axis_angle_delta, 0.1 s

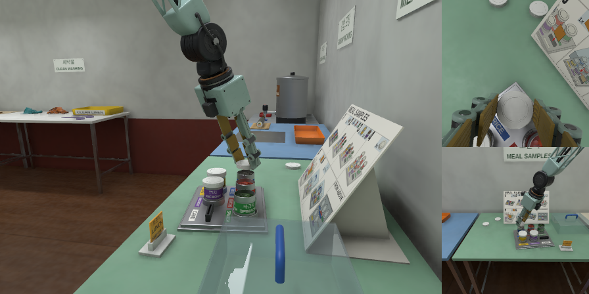R 805 284 974, 38 15 -91, 35 -94 0, 57. Base. Camera 493 -476 1205, 29 93 -23, 95 -30 -2

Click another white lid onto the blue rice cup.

position: 0.0 -0.1 -0.2; rotation: -0.58 0.80 -0.12 0.6; gripper: 4.8
base: 0.0 0.0 0.0
